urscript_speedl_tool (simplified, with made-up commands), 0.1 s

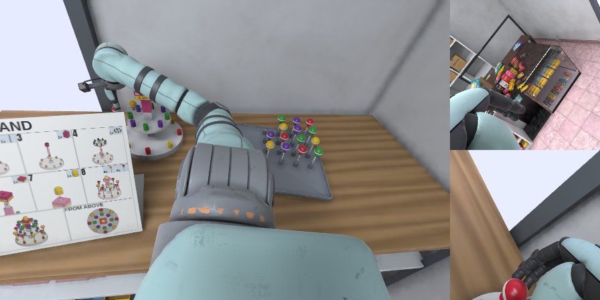R -313 427 609, 1 100 -4, -50 4 87, 20, tips 13 22 104, 20 55 106, 6 54 106. L -404 107 -340, 0 100 0, 100 0 -9, 81, tips 13 10 103, 18 -89 104, 3 -90 105. Base. Head -85 44. Camera 563, 6 69 72, 100 -9 0

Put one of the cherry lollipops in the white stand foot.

right: speedl(in_tool([-0.004, 0.009, 0.015, -0.05, -0.04, 0.00]), a=5)
right: rq_move(236)
right: set_thumb([0.000, 0.000, 0.000])
right: set_index([0.000, 0.000, 0.000])
right: set_middle([0.000, 0.000, 0.000])
left: speedl(in_tool([0.000, 0.000, 0.000, 0.00, 0.00, 0.00]), a=5)
left: rq_move(0)
left: set_thumb([0.000, 0.000, 0.000])
left: set_index([0.000, 0.000, 0.000])
left: set_middle([0.000, 0.000, 0.000])
set_base([0.000, 0.000, 0.00])
set_head([0.00, 0.00])
